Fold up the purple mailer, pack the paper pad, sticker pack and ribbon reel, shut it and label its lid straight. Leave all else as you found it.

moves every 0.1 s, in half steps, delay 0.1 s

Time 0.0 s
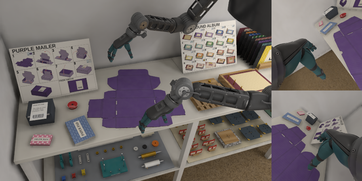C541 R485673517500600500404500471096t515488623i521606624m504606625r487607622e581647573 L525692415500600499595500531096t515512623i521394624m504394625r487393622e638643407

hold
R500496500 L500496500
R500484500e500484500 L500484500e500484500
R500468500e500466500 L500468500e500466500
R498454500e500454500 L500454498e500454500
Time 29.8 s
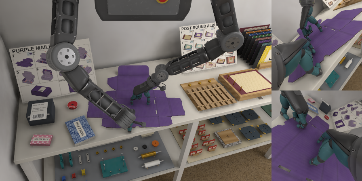C541 R512722479501600500400501494050t515503625i515591625m506544574r490540567e608620481 L500726443501599511492511401027t516482606i516423607m506456574r490459566e439611421

Rt500509500 L495504510
L495502514
R502524502 L495502518t499500500
Ri501505500 L495498516
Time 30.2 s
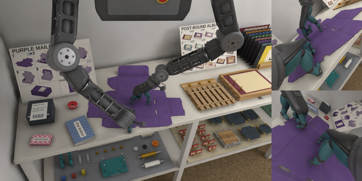C541 R512722479500600500400500494050t515503624i515591625m506544574r490540567e608620481 L500726443501599510492510401027t516482606i516423607m506456574r490459566e439611421

L493492514t500499500
Rt501510500 L493484512
L493480512
Rt502510501 L495474516t498497498
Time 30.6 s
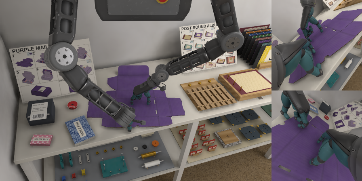C541 R513722479500600500400500494050t515503624i515591625m506544574r490540567e608620482 L500723444501599510492510401029t518484608i516423607m506456574r490459566e436610419

Ri501504500 L497468520t498496497
L496462528t497496497
L496460534t499498498e479478481
L486462531t500501500e475476482
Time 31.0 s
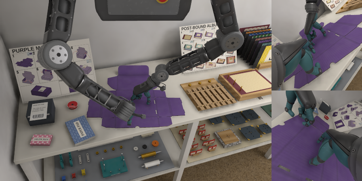C541 R512722479500600500400500494050t516503624i516591626m506544574r490540567e608620482 L499717448501599511492511401025t515480606i516423607m506456574r490459566e433607417

L471466538t501502501e465478488
Rt502509501 L461472545e460482495
L454482551e460488501
L455496549e468496506
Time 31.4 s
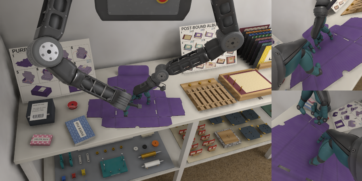C541 R512722479500600500400500494050t516503624i516591626m506544574r490540567e608620482 L492710458500599511492511401027t516482606i516423607m506456574r490459566e425602415

L455512547e475504512
L463520542
Ri499504499 L471526536
L482530529
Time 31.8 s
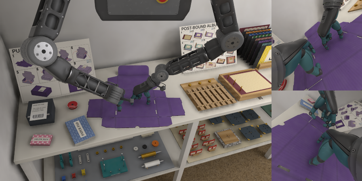C541 R512722479500600500400500494050t516502625i516591626m506544574r490540567e608620482 L485714467500599511492511401027t516482606i516423607m506456574r490459566e421604418

L488532525
Rt502510501 L497534520500500498500
L497534514
L497524508
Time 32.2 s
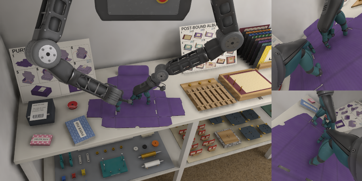C541 R512722479500600500400501494050t516502625i515591625m506544574r490540567e608620482 L484720472501599511492511401027t516482606i516423607m506456574r490459566e422607421

Rt503510500 L498510502
Ri500503500
hold
hold
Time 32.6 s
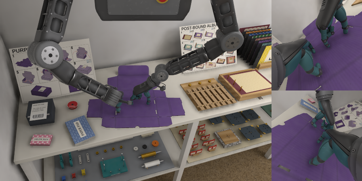C541 R512722479500600500400500493050t516502624i515591625m506544574r490540567e608620482 L484722472501599511492511401027t516482606i516423607m506456574r490459566e423609422

Ri499503500
L496500498
L494500498
hold
Ri499502500
Rt503511501
L496500500
L503500488
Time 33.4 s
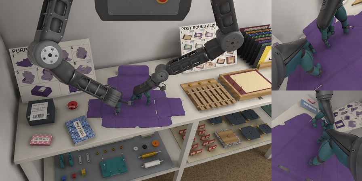C541 R512722479500600500400500493050t516502624i515591625m506544574r490540567e608620482 L484722472501599511492511401027t516482606i516423607m506456574r490459566e423609422

L521498453
L539498420
L549498405
L546498407
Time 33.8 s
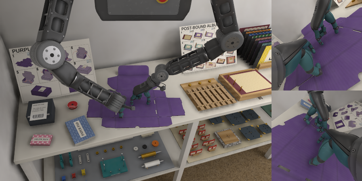C541 R512722479500600500400500493050t516502624i515591625m506544574r490540567e608620482 L491722458502599511492511401027t516482606i516423607m506456574r490459566e428608420

L547496405500500502500
L542500417
Rt503512501 L523512451
L505524488
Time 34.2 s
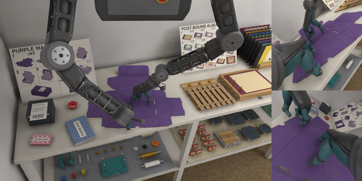C541 R512722479500600500400500493050t516502624i515591625m506544574r490540567e608620482 L499721442501599511492511401027t516482606i516423607m506456574r490459566e435608418

Ri500502500 L496528502
L498524500
L496514500
hold
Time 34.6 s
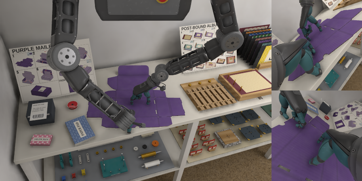C541 R512722479500600500400500493050t516502625i515591625m506544574r490540567e608620482 L500726442501599511492511401026t515481606i516423607m506456574r490459566e439611421

hold
L497506510t502502501
L501502516
L501502518
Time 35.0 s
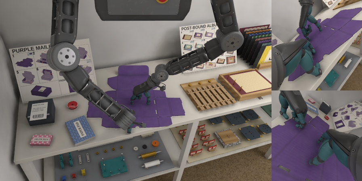C541 R512722479500600500400500493050t516502625i515591625m506544574r490540567e608620482 L500726442501600510492510401027t515482606i516423607m506456574r490459566e439611421

L499504516t502501500
hold
L497502510
L497498508
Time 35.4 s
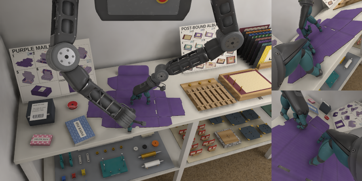C541 R512722479500600500400500493050t516502625i515591625m506544574r490540567e608620482 L500726444501600510492510401029t516484607i516423607m506456574r490459566e439611421

Rt504513500 L497490508
L497482508t501498499
L497476508
L497472512
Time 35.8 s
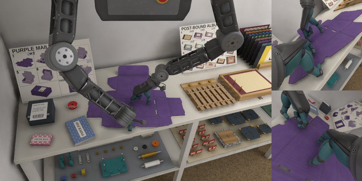C541 R512722479500600500400500493050t516503624i515591625m506544574r490540567e608620482 L500723444501599511492511401030t518485607i516423607m506456574r490459566e437610420

L497468516t499498499
L495464518e483478479
Ri499501500 L492460528t499500500
Rt503512501 L483462537
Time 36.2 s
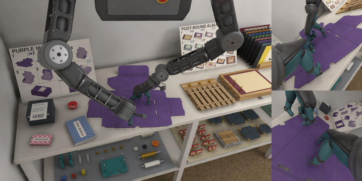C541 R512722479500600500400500493050t516503624i515592625m506544574r490540567e608620482 L500715449501599511492511401027t517482606i516423607m506456574r490459566e433605415

L469468542
Ri499500500 L459476547
L454484551
L454500551
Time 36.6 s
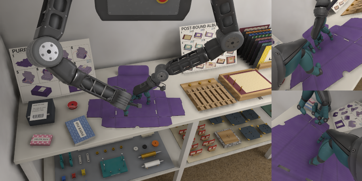C541 R512722479500600500400500493050t516502624i515591625m506544574r490540567e608620482 L493710457501599511492511401027t517482606i516423607m506456574r490459566e427603414

L457516545
L465524540
Ri500501500 L474528532
L484530527
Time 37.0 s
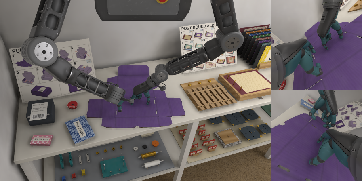C541 R512722479500600500400500493050t516502624i515591625m506544574r490540567e608620482 L485714467501599511492511401027t517482606i516423607m506456574r490459566e421604418

Rt503513500 L492532524
L497534518
L497532512
L496520506500500500500
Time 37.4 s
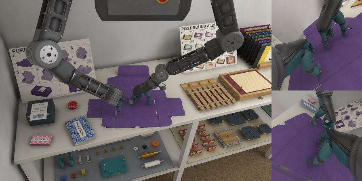C541 R512722479500600500400500493050t516503624i515591625m506544574r490540567e608620482 L485721471501599511492511401027t517482606i516423607m506456574r490459566e423609422

Ri499500500
hold
Rt503513501
L501500492
L519500461
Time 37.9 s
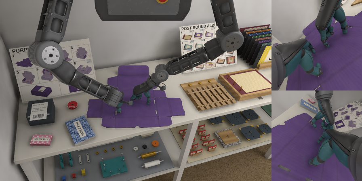C541 R512722479500600500400500493050t516503624i515591625m506544574r490540567e608620482 L485722472501599511492511401027t517482606i516423607m506456574r490459566e424609422

Ri499499501 L539498424
L549498405
L549498405
L549498405
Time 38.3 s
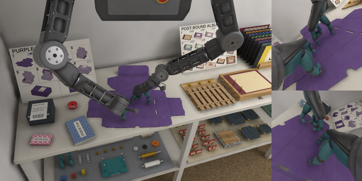C541 R512722479500600500400500493050t516502624i515591626m506544574r490540567e608620482 L493722456501599511492511401027t517482606i516423607m506456574r490459566e428609420

Rt502510501i500501500 L546498411
Rt500509500i500497500m500500499r500500498 L528510444
Rt500512500i501492500m500500497r500500497 L507522480
Rt500516500i501489500 L496528500
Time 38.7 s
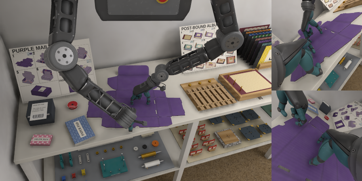C541 R512722479499600500400499493050t516501624i515590626m506544573r490540565e608620482 L501723441501599512492512401027t517482606i516423607m506456574r490459566e439610419

Rt500514500i501490500m500500497r500500497 L496526502
Rt500511501i501494501m500500497r500500497 L498516502
Rt500509501i501496501m500500497
Rt500508501i501498501m500500497r500500497 Lt501502501
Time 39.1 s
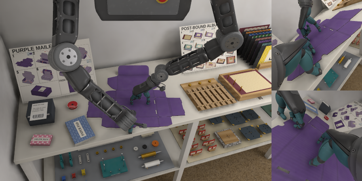C541 R512722479499600500400499494051t515500624i515588626m506544570r490540562e608620482 L501726441501599511492511401026t515481606i516423607m506456574r490459566e440612421

Rt500506501i501500500r500501498
Rt500505501i500501500m501500500r500501500
Rm500500502r500501502 L491506513
Rt500507500i500499500r500500502 L490504523t502502501
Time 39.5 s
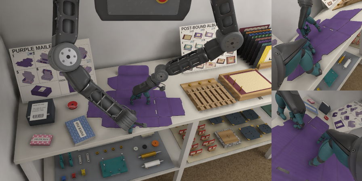C541 R511722479499600500400499494051t515500624i515588626m507544568r490541560e608620482 L501726441501599510492510401027t515482606i516423607m506456574r490459566e440611421

Rt500509500i500498500 L490504527
Ri501497500m500500499r500500499 L492506524
Rm500500498r500501498 L495506516
Rt501507501i501499501 Lt499499499
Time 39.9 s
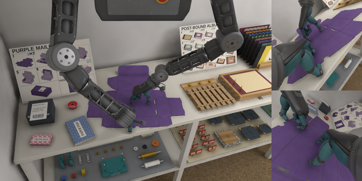C541 R512722479499600500400500494051t515500624i514589625m506544568r490542560e608620482 L500726444501600510492510401030t518485607i516423607m506456574r490459566e438611421

Rt501506501i501500501m500499500r500499500 Lt498498499
Rt501505501m500500502r500499502
Ri501501500 L495506514t498497499
Rt500504501m500500503r500500502 L495502514t498497499
Ri500502500r500500502 L495500514
Rm500500502r500500502 L495496514t497496499
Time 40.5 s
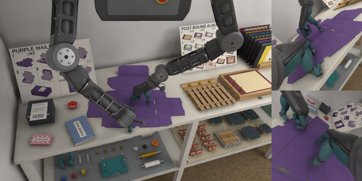C541 R512722479500600500400500494051t515500624i514588625m506543571r490541562e608620482 L500725444501599510492510401030t517484607i516423607m506456574r490459566e438611421

L495494514
Rt501506500i501499500 Lt497495498
Rt500508500i501498500m500500499r500500499
Rm500500497r500500498 L497498512t497495497
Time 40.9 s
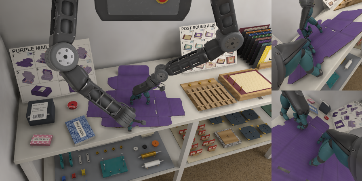C541 R512722479500600500400500494050t515501624i514589625m506544572r490541564e608620481 L500725444501599510492511401029t517484608i516423607m506456574r490459566e438611420

Rt500506501i501499501 Lt497495497
Rm500500499 Lt497495497
Rt501505501i502500501
Rt501504500m500500501r500500501 L495498514t498495497
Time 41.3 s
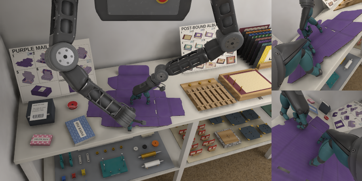C541 R512722479499600500400499494050t514501624i514589625m506544569r490541562e608620481 L500724444501599511492511401028t516483607i516423607m506456574r490459566e438611420

Ri501501500m500500502 L495492516e497492492
Rr500500502 L495482518
Rt500503501i501501500m500500502 L497472520t498496497
Ri502501500 L496468524
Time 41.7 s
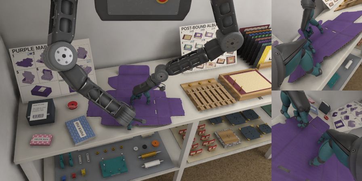C541 R512722479500600500400500494050t515501624i513590625m506544571r490541563e608620481 L500722445501599510492511401027t516482607i516423607m506456574r490459566e437609419

Rm500500501r500500501 L498462532
Rm500500501 L498462536t499497497
L498476530
L497492520t500498498
